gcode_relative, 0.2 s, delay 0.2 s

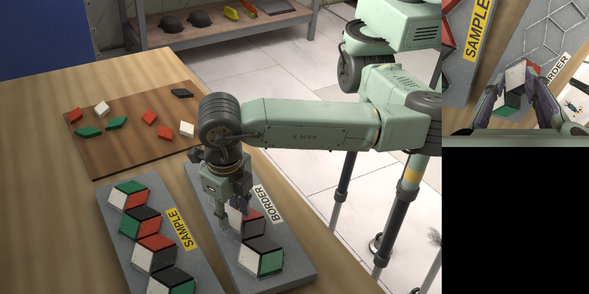R 636 281 78, -12 -9 -99, -79 -59 15, 37. Camera 785 835 712, -17 -76 -63, -97 23 0

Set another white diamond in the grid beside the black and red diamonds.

G91 G1 X-0.1 Y0.2 Z-1.7 A0.0 B0.0 C0.0 S0.0
